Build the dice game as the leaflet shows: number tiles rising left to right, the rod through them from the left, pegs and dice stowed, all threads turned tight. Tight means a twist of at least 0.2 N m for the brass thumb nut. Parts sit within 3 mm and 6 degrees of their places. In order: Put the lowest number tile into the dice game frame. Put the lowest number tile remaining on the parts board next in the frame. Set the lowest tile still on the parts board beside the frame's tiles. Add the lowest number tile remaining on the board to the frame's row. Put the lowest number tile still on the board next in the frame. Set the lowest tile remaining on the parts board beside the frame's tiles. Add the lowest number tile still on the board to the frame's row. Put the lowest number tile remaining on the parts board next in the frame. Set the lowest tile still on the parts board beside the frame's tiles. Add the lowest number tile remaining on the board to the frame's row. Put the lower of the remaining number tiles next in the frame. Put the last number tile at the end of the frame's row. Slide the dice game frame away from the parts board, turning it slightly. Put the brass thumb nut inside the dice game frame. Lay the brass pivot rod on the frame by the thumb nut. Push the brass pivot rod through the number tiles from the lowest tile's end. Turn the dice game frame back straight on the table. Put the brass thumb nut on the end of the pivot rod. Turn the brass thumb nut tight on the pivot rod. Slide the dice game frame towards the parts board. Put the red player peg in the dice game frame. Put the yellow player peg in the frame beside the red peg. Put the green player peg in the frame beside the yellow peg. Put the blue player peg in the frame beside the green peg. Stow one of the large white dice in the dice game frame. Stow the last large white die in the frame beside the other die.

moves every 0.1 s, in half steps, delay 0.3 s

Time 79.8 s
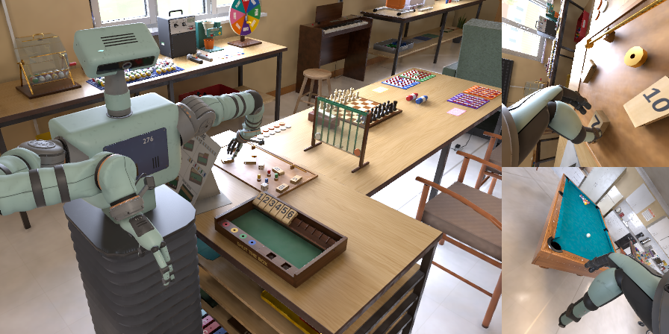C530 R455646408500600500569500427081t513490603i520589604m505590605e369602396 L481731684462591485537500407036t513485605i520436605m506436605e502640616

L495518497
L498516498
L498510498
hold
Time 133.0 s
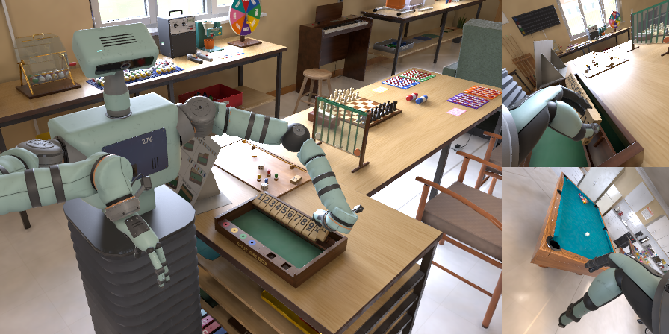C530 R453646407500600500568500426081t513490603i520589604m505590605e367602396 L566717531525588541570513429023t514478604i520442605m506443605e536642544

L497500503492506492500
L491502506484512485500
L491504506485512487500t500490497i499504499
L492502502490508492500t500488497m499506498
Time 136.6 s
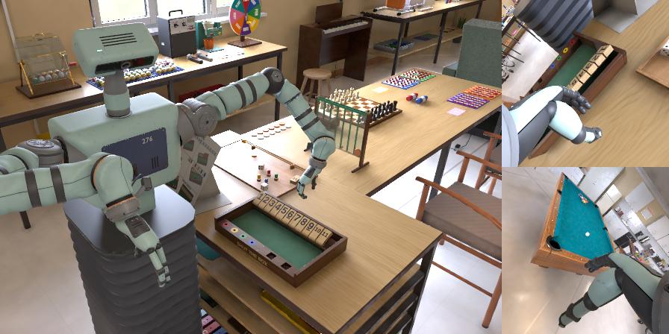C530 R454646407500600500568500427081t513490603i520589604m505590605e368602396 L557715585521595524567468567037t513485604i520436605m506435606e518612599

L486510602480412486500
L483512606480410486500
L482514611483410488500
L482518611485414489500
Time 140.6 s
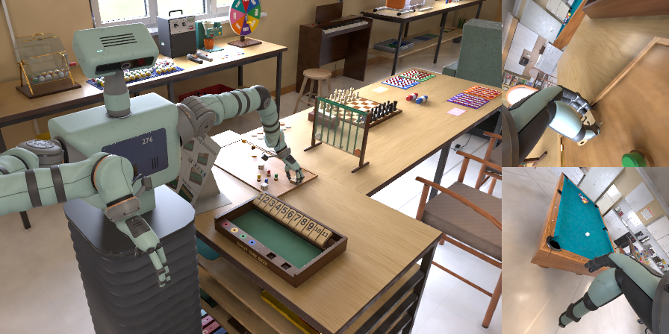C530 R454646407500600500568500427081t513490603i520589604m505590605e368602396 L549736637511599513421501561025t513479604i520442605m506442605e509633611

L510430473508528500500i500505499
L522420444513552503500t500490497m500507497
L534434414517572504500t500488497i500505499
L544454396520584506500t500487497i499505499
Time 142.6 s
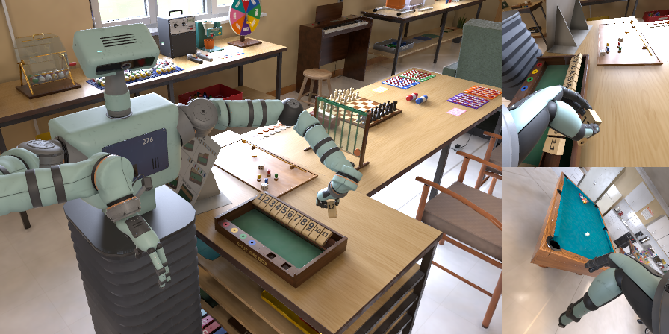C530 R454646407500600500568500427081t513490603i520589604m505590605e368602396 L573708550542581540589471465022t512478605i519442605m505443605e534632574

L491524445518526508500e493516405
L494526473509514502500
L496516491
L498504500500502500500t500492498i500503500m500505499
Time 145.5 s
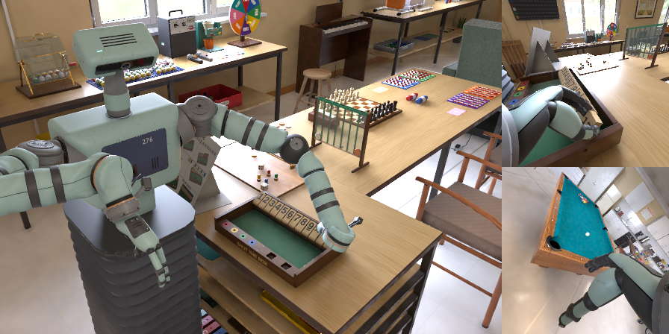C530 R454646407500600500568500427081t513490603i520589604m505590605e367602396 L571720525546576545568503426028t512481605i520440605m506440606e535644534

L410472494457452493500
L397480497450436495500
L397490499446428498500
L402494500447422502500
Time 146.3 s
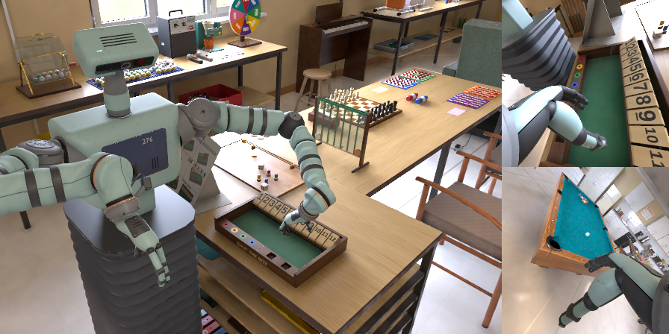C530 R453646407500600500568500427081t513490603i520589604m505590605e367602396 L539713522525593525597476493062t513498605i520423605m506424606e535640567

L409548498470426519500
L442564499481450515500
L473572500490476509500
L490560500
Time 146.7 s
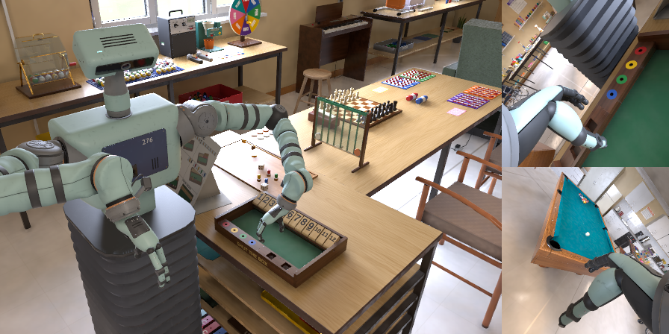C530 R453646407500600500568500427081t513490603i520589604m505590605e367602396 L518717521506600506583492555062t513498605i520423605m506424606e523644592

L496540501
L498518500
L498504502
hold
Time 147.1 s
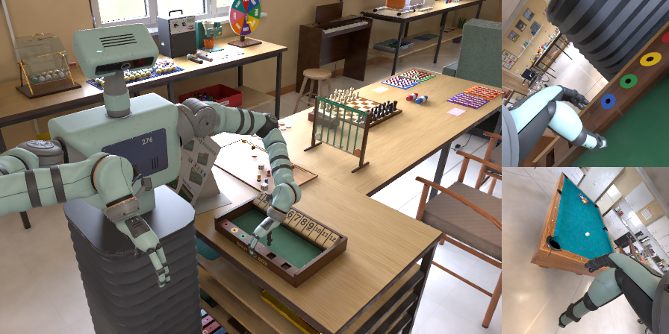C530 R454646407500600500568500427081t513490603i520589604m505590605e368602396 L512732520499600500573500568062t513498605i520423605m506424606e516654597

hold
L498496500t500498500i500503500m500503500
Lt500493500i500508500m500508500
Lt500489500i500512500m500512500
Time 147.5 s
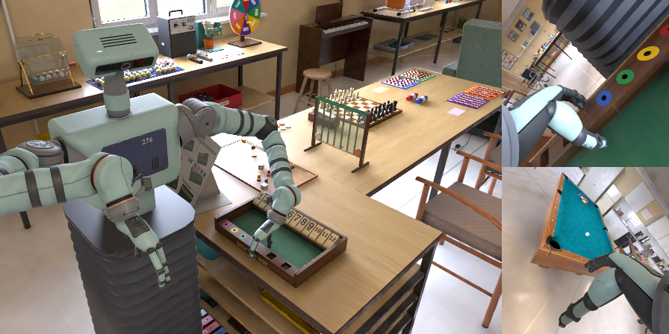C530 R453646407500600500568500427081t513490603i520589604m505590605e368602396 L512733521500600500573500568062t513498605i520423605m506424606e515656596

Lt500489500i500512500m500512500
Lt500490500i500511500m500511500
Lt500494500i500501500m500501500
Lt500494499i500504499m500505498
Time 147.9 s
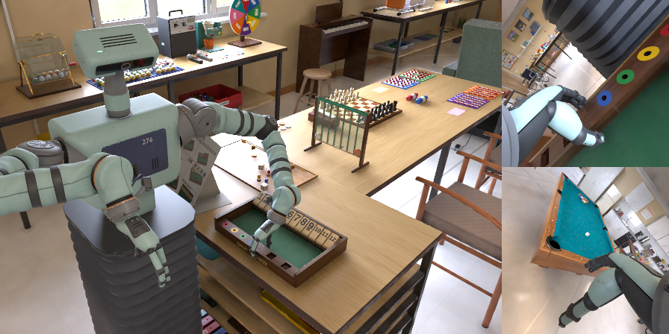C530 R454646407500600500568500427081t513490603i520589604m505590605e368602396 L512733520500600500573500568045t513490605i520433605m506433606e515656596

Lt501481495i499510497m499511495
Lt503469490i498517496m499517494
Lt503470490m499517494
L500496500t503468488i498520495m499520493
L510496490500494498500
L524496480500488498500
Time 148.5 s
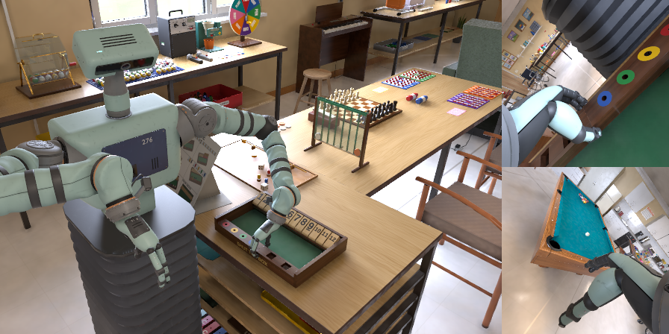C530 R454646407500600500568500427081t513490603i520589604m505590605e368602396 L512733520500600500573500568034t513484604i520437605m505437605e515656596

L544496467500482498500t502469489i498518495
L558496456500478500500t502471490i498517496m500518494
L565496452498476498500t501472491i498516496m500517494
L569496453498474498500t501474492i498515497m499516495
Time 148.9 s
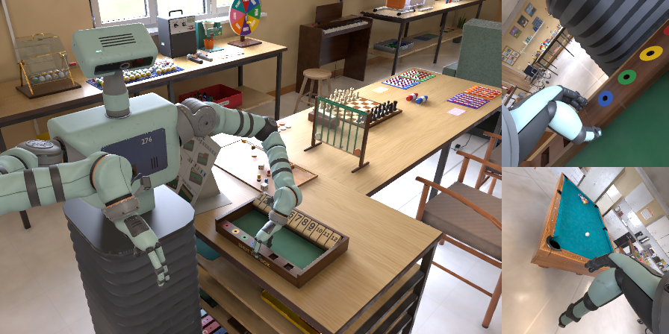C530 R453646407500600500568500427081t513490603i520589604m505590605e368602396 L515733518500600501569500572034t513484604i520438605m505437605e516657595

L572496457500472498500t499475493i498514497m498515496
L575496460499472496500t498476493
L578496464499472496500t497477494i498513497m499514496
L578496466500472498500t497477494
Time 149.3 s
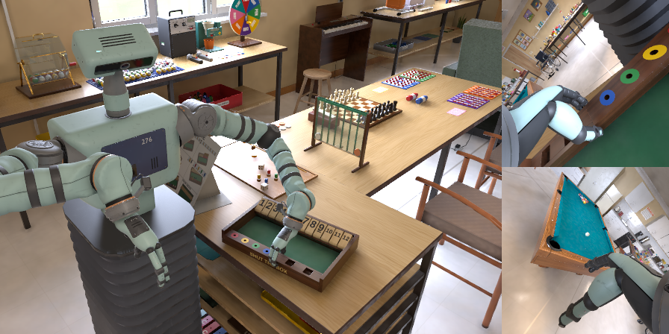C530 R453646407500600500568500427081t513490603i520589604m505590605e368602396 L528733509499600500555500583034t516485604i520438605m506438605e518661589

L579496469500474498500t496478495i499512498m499513496
L580496473500474498500i499511498
L581494477499472496500t497477494
L582494481499472496500
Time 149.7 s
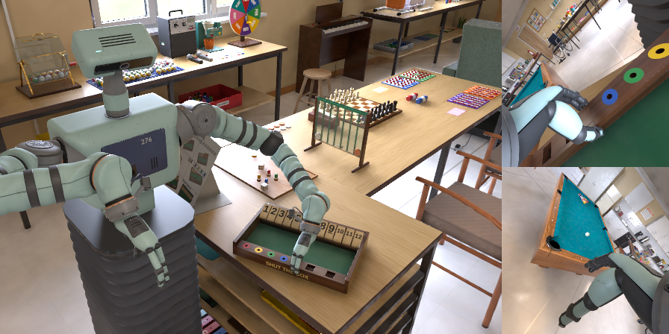C530 R453646407500600500568500427081t513490603i520589604m505590605e368602396 L543733502499600501538500593035t516485605i520439605m506438606e521664581

L577496486499474496500
L568496491499478496500
L556496493500482498500t498476493i498511497m499514495
L542496496500486498500
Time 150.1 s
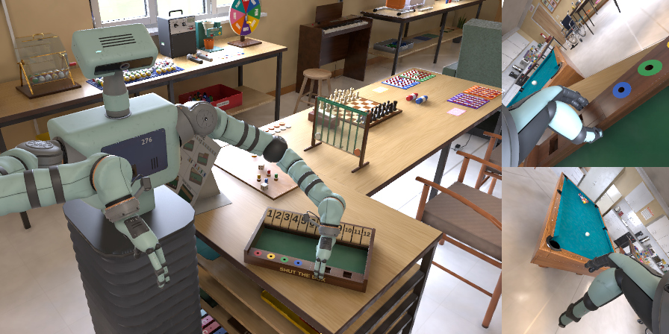C530 R453646407500600500568500427081t513490603i520589604m505590605e368602396 L559733497499600500519500598035t514486605i521439606m506437606e523665573

L526494498
Lt499474493i498511497m499515495
Lt500472492
Li498512497
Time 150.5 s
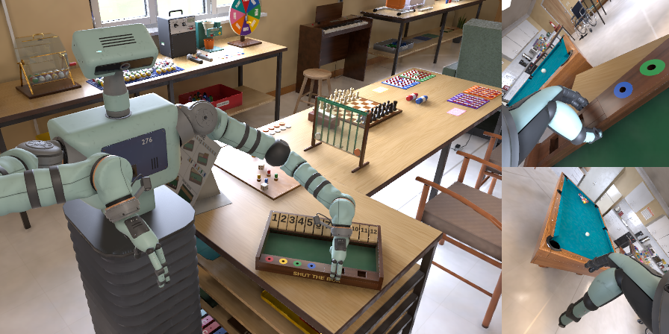C530 R453646407500600500568500427081t513490603i520589604m505590605e368602396 L569733496499600500508500600035t513486604i521440605m506438606e525666567

L504494501500498498500
L510494500500496498500
L518494500500494498500
L522494499500492498500
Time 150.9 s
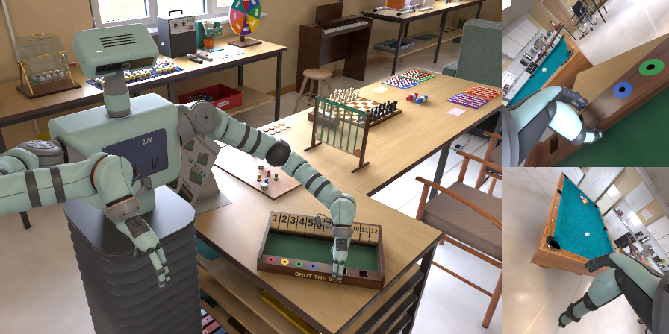C530 R453646407500600500568500427081t513490603i520589604m505590605e368602396 L570733496500600500507500600034t513486604i520440605m506438606e525666567

L520494499500492500500
L515494501t500474493i499511497
hold
hold
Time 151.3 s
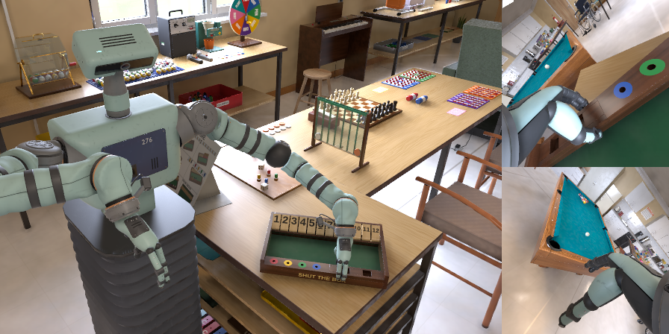C530 R453646407500600500568500427081t513490603i520589604m505590605e368602396 L573733496500600500503500600035t513486604i520440605m506438606e526666565

hold
Lt500486498i499505499m499507498
L502492500t500501500i500501500m500501500
Li500499500m500499500
L502492502t500501500i500498500m500499500
L500492502t500501500i500498500m500498500
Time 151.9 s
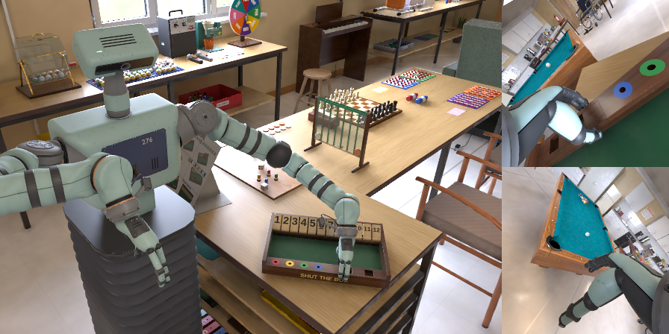C530 R453646407500600500568500427081t513490603i520589604m505590605e368602396 L574733496499600500502500600035t513486604i521439605m506438606e526666564

Lt500502500i500498500m500498500
L496494501t500503500i500496500m500495499
L496490501t500501500i499496500m499497499
L498474500500502500500t500499500
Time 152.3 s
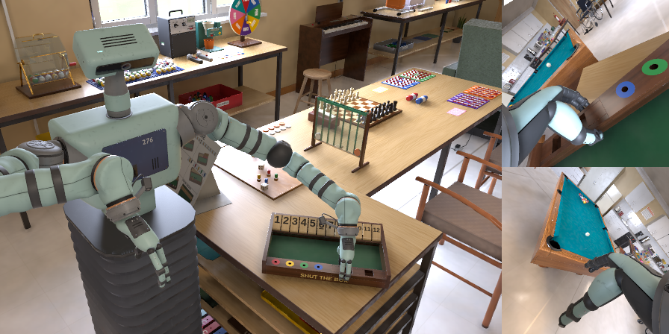C530 R454646407500600500568500427081t513490603i520589604m505590605e368602396 L575733496500600500502500600040t513489605i521437605m506435606e526665564

L497454503500508500500
L496426519500524500500m500501500
L498410544500538500500
L496428579500550500500
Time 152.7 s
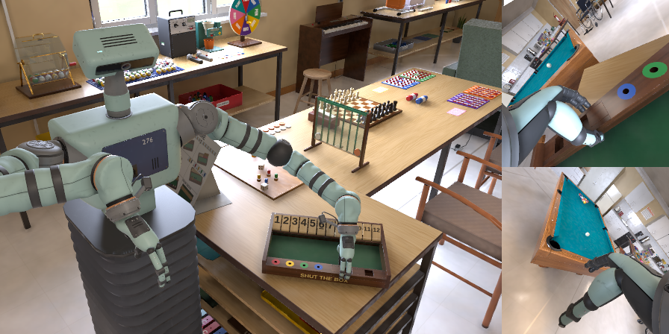C530 R454646407500600500568500427081t513490603i520589604m505590605e367602396 L575730496500600500502500600045t513490605i520433605m505432605e527664565

L495460612500558500500
L497482630500564502500
L496492632500568502500
L491496631500572502500
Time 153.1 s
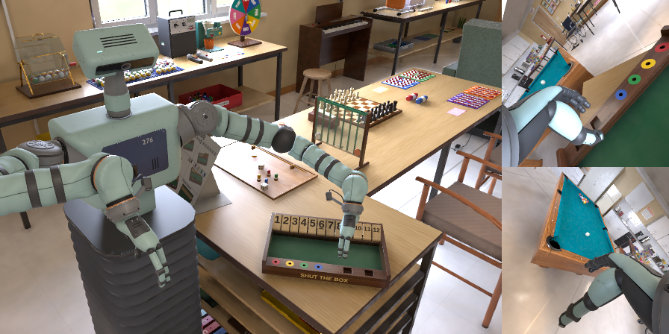C530 R454646407500600500568500427081t513490603i520589604m505590605e367602396 L575715506501600500528499596044t513489605i520433605m505433605e529653573

L489498632502576502500
L481498630502578502500
L473496631502580502500
L468498630504580501500
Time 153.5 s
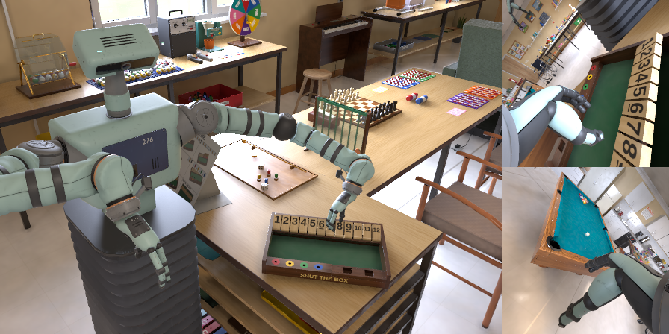C530 R454646407500600500568500427081t513490603i520589604m505590605e367602396 L574713534501600499572500570044t513489605i520433605m505433605e530645578

L464498629504582501500
L462500630502584502500
L462500630502582502500
L462498628502582500500
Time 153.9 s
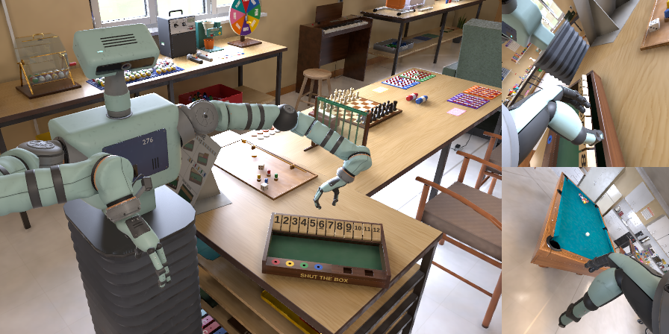C530 R454646407500600500568500427081t513490603i520589604m505590605e367602396 L569713563501600499598499517044t513489605i520433605m505433605e530638582

L462498628502582500500
L462498628502578502500
L462498628502574502500
L462498628500572500500
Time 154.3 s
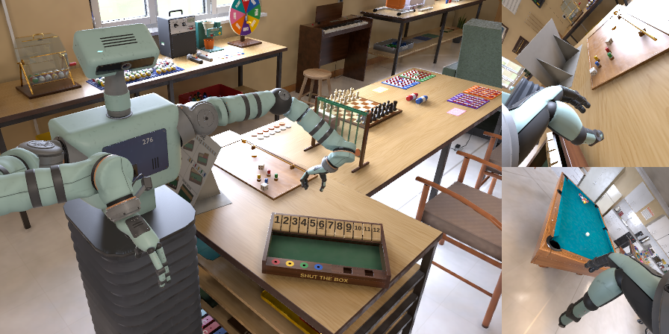C530 R454646407500600500568500427081t513490603i520589604m505590605e367602396 L562714591501600499590499456044t513489605i520433605m505433605e525627593

L463498625500568500500
L463498625502564500500
L464498621502558500500
L469496608500546498500
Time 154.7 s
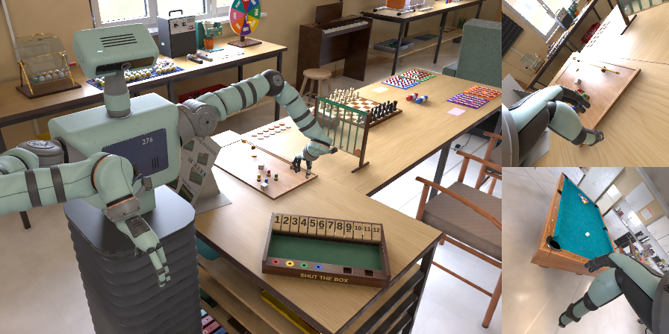C530 R454646407500600500568500427081t513490603i520589604m505590605e368602396 L554714619500600500551500414044t513489605i520433605m505433605e518614599

L474496592500536498500
L479496570502526498500
L484496547502516498500
L493496524502508498500
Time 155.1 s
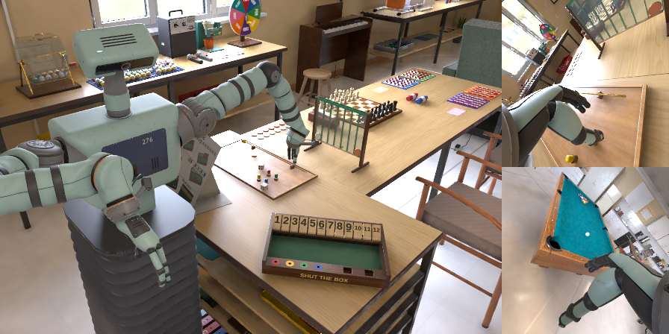C530 R454646407500600500568500427081t513490603i520589604m505590605e368602396 L547715645499600499510499401044t513489605i520433605m505433605e515608601

hold
L498498500500500500500
hold
L498496500
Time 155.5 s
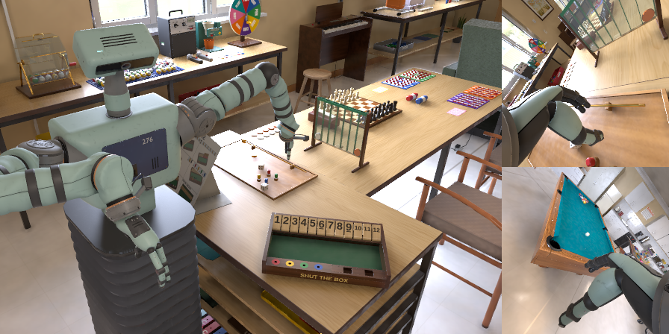C530 R454646407500600500568500427081t513490603i520589604m505590605e368602396 L544715656500600500496500400044t513489605i520433605m505433605e514610602

hold
hold
B493500500
B480500500
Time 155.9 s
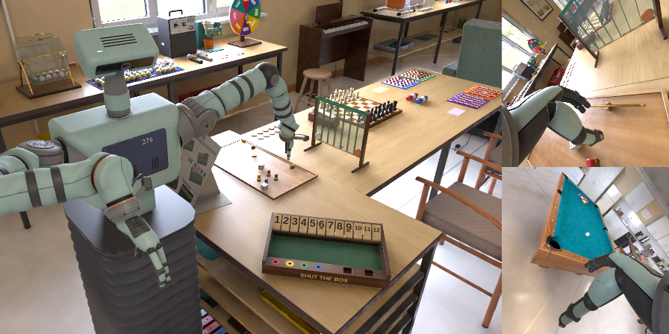C530 R454646407500600500568500427081t513490603i520589604m505590605e368602396 L544715656500600500496500400044t513489605i520433605m505433605e514610602

B466500500
B455501501
B447501501
B442500500
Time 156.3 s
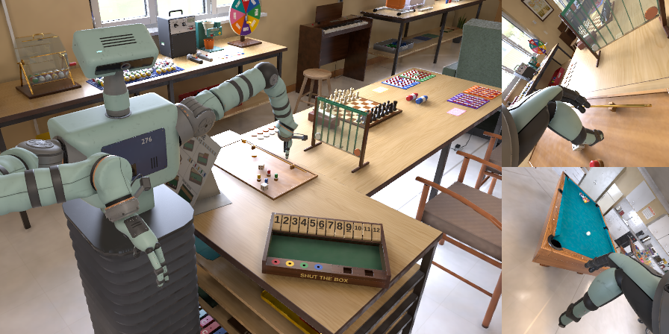C530 R451647410499600501568501427081t513490603i520589604m505590605e365602399 L541715659499600500496500400044t513489605i520433605m505433605e512610605

B440500500
B443501501
B449501501
B458500501
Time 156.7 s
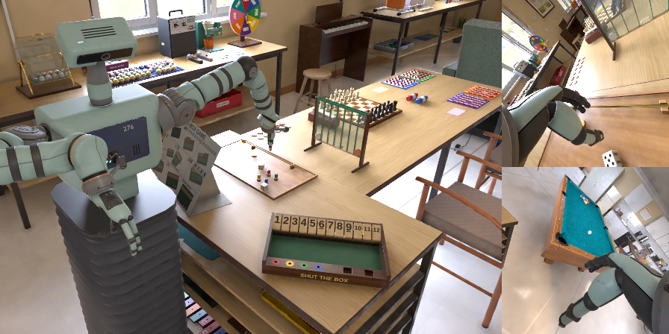C530 R433645430500600500568500427081t513490603i520589604m505590605e350602416 L523715680500600499496499400044t513489605i520433605m505433605e497610622

B470500500
B484500500
hold
hold
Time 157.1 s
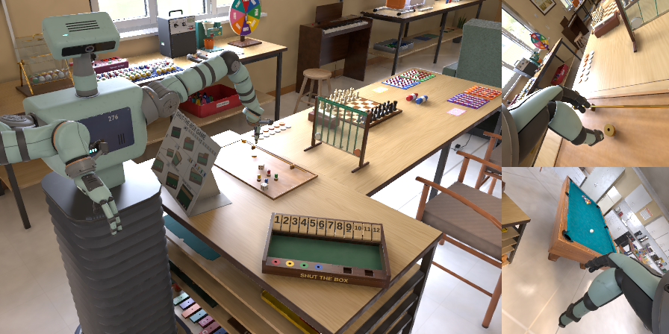C530 R419645446500600499568499427081t513490603i520589604m505590605e335602432 L508715695500600499496499400044t513489605i520433605m505433605e481610639

hold
hold
hold
hold
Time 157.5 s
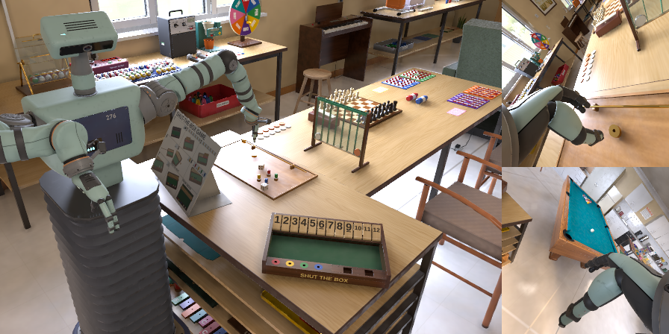C530 R419646446500600500568500427081t513490603i520589604m505590605e333603435 L508715696500600500496500400044t513489605i520433605m505433605e478610642

hold
hold
hold
L499514494t500499500m500501500
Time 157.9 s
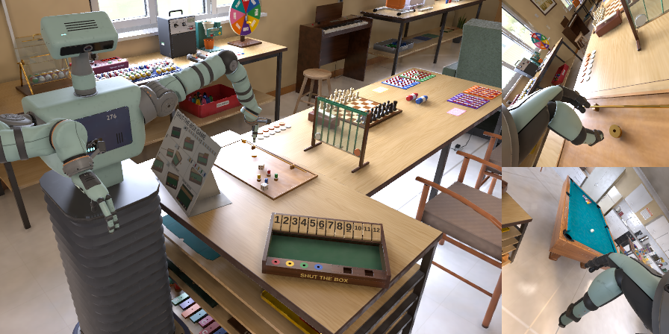C530 R418646447500600500568500427081t513490603i520589604m505590605e332602435 L507715697500600500496500400044t513489605i520433605m505433605e478610642

L496536493t500494500i500503500m500503500
L497554495t499498500i500502500m500502500
L497560495t500497500i500502500m500502500
L497550495t499500500
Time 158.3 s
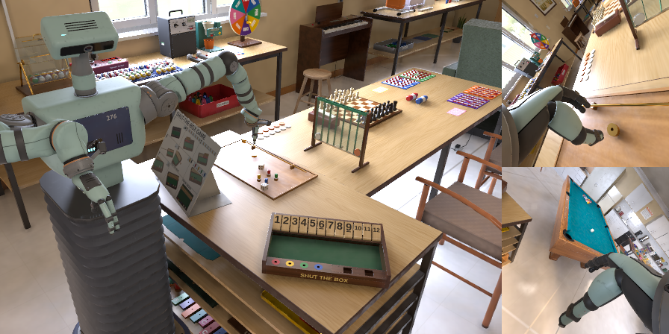C530 R419646446500600500568500427081t513490603i520589604m505590605e332602435 L507717695500600500496500400043t513489605i520433605m505433605e479611642

L497534497502502500500
L498514498
hold
hold
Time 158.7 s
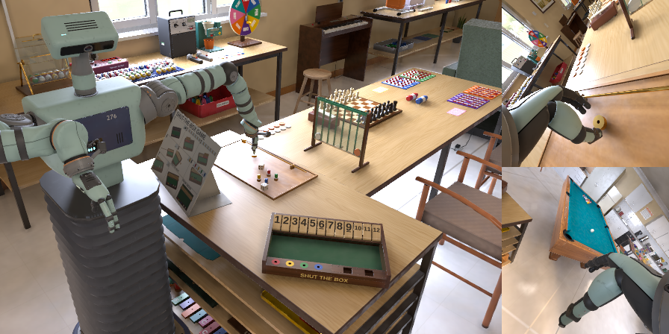C530 R419646447500600500568500427081t513490603i520589604m505590605e333602435 L507730694500600500496500400038t513486605i520435605m505436605e478622645

hold
hold
hold
L497506503
L495516505498500498500
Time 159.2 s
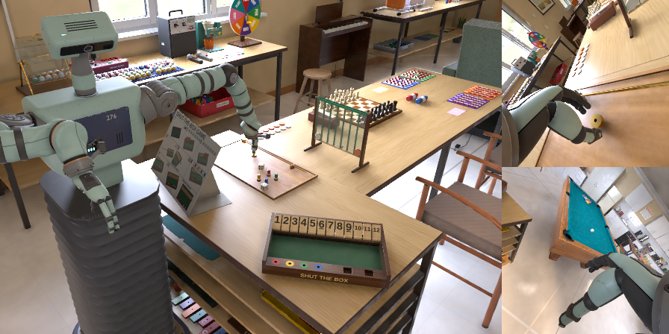C530 R418646446500600500568500427081t513490603i520589604m505590605e332602435 L507731694500600500495500400038t512486605i520435605m505436605e478624645

L497520503
L498518500
L498510500
hold
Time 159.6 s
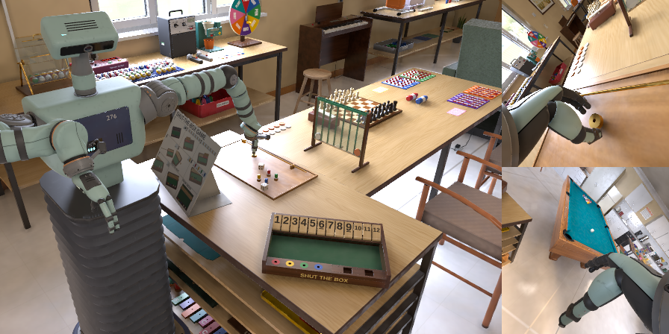C530 R418646446500600500568500427081t513490603i520589604m505590605e332602435 L507733695500600500495500400038t512486605i520435605m505436605e478626646

hold
hold
Lt500494500i500505500m500506500
Lt500490500i500511500m500510500
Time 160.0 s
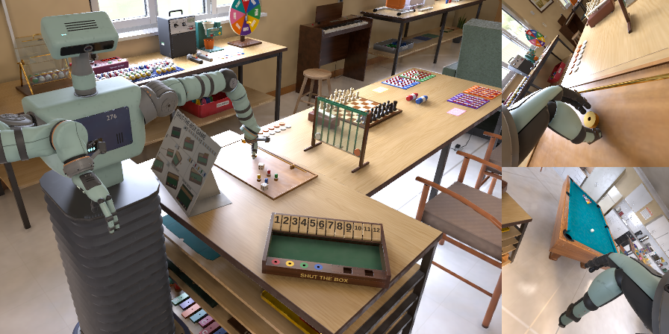C530 R418646447500600500568500427081t513490603i520589604m505590605e332602435 L507736695500600499495499400038t512486605i520435605m505436605e478629646

Lt501496500i500502500m500502500
Lt500499500i500501500m500501500
Lt500496500i500504500m500503500
Lt500496499i500504499m500503499
Lt500498500i500502500m500502500
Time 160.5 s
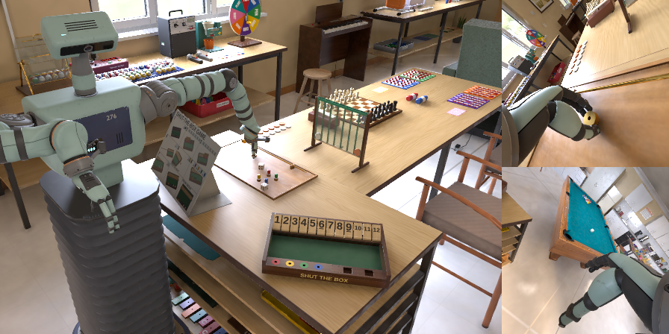C530 R418646447500600500568500427081t513490603i520589604m505590605e332602435 L507736695500600499495499400024t512479605i520442605m505443605e478629646

Lt500498500i500501500
Lt501494498i500503499m500503499
Lt501489497i499506498m500505498
L498484498t501489497
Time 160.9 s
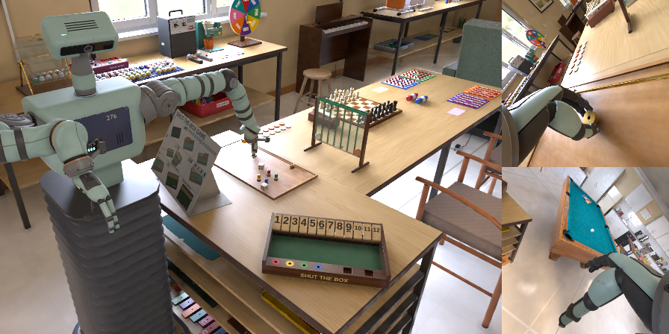C530 R418646447500600500568500427081t513490603i520589604m505590605e332602435 L507736695500600499495499400021t512478605i520444605m505444605e478629646

L498462498
L504440483500506500500
L516426453500514500500
L527436422500522500500
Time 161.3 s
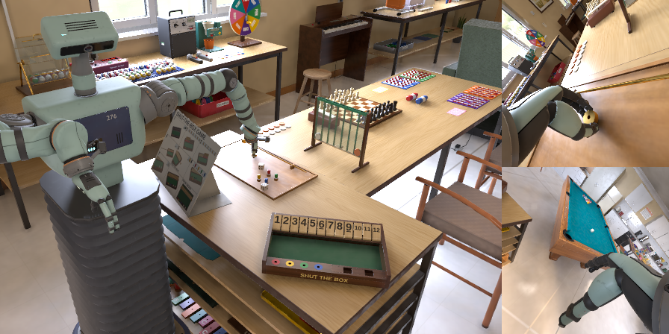C530 R418646447500600500568500427081t513490603i520589604m505590605e332602435 L507735695500600499495499400019t513476604i520444605m505445605e478628646

L538460397500526500500
L545480385500530500500
L546488381498534500500
L546488381498536500500
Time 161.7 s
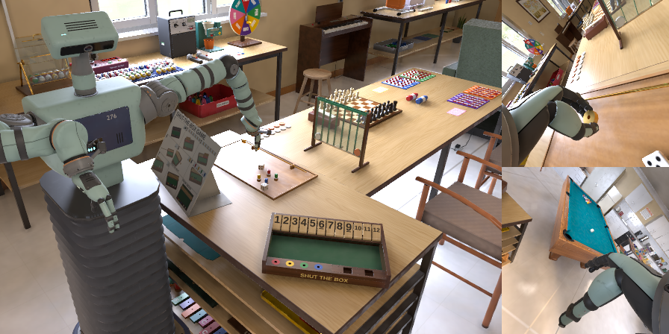C530 R418646447500600500568500427081t513490603i520589604m505590605e332602435 L511722686501600500485500401019t513476604i520444605m505445605e479613642

L547486383500536500500
L545486383500538500500
L544488381498540500500
L544488381498540500500
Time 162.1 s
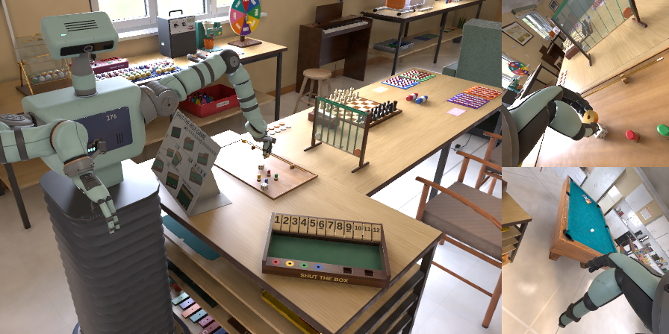C530 R419646446500600500568500427081t513490603i520589604m505590605e333602435 L521719660500600500461500408019t513476604i520444605m505445605e480609639

L547488383500540498500
L547488383500542498500
L545488383498544498500
L545486383498544498500
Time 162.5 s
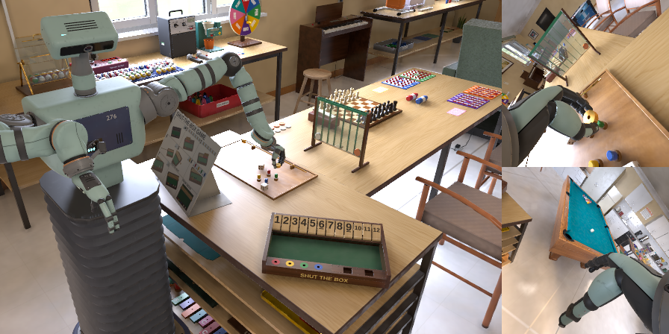C530 R418646446500600500568500427081t513490603i520589604m505590605e332602435 L532717633499600500436500423019t513476604i520444605m505445605e482612638

L545486383500542500500
L543488381500542500500
L540488380498542498500
L532490380498542498500
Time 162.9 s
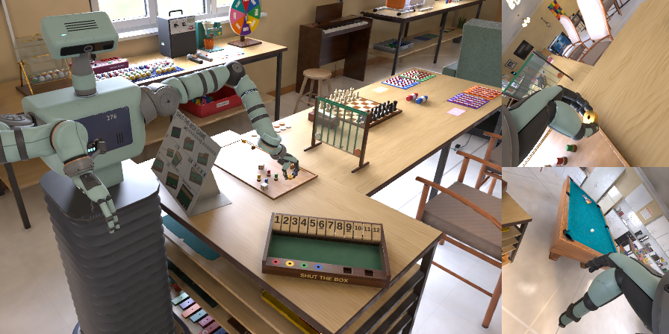C530 R419646447500600500568500427081t513490603i520589604m505590605e333602435 L543715607500600500414500449019t513476604i520444605m505445605e486620636

L521492376500542498500
L510494375500540498500
L500496375498538498500
L496496374498538498500
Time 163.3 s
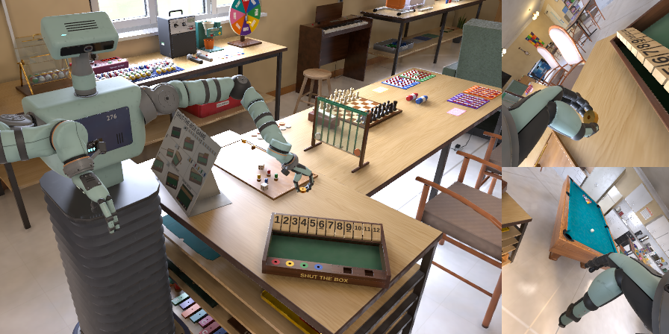C530 R419646446500600500568500427081t513490603i520589604m505590605e332602435 L552713581499600500402499478019t513476604i520444605m505445605e491631628

L493498372500536498500
L491514379500532500500
L491542391498530500500
L494564419498526498500
